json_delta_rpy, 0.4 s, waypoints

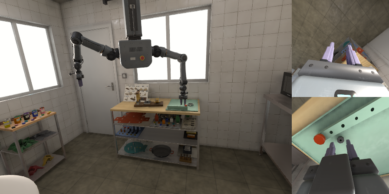R 69 -576 61, 0 0 -100, 74 67 0, 38. L 169 619 416, 0 0 -100, 100 0 0, 40. Base. Camera -1606 239 655, 95 -19 -25, -21 -97 -7

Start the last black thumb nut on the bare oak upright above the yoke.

{"right": {"position": {"x": 0.1, "y": 0.3, "z": -38.1}, "rotation": {"roll": -0.4, "pitch": 0.0, "yaw": 0.5}}, "left": {"position": {"x": 0.0, "y": 0.3, "z": 0.2}, "grip": 0.42}, "base": {"forward": 0.0, "left": -0.1, "turn_left": 0.0}}
